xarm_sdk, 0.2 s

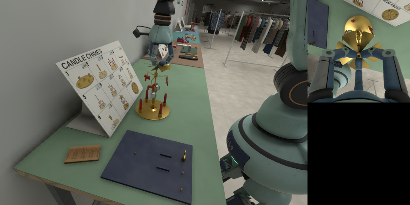R 404 -192 227, 1 0 -100, -39 -92 0, 10, tips 0 -13 132, 12 7 132, -11 6 132. Base. Camera 440 390 423, -5 -84 -55, -100 1 8
arm.set_servo_cartesian([403.7, -191.8, 227.4, 180.0, -0.6, -22.8])
arm.set_gripper_position(60)
arm.move_thumb(0.0, -13.0, 131.7)
arm.move_index(11.5, 6.6, 132.0)
arm.move_middle(-10.9, 6.4, 131.7)
base.move(0.0, 0.0, 0.0)

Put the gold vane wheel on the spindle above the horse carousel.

arm.set_servo_cartesian([406.8, -191.0, 225.9, 180.6, -1.0, -22.8])
arm.set_gripper_position(0)
arm.move_thumb(0.0, -2.4, 124.5)
arm.move_index(-3.5, -2.4, 119.8)
arm.move_middle(4.0, -1.9, 119.6)
base.move(-0.1, -0.1, 0.0)
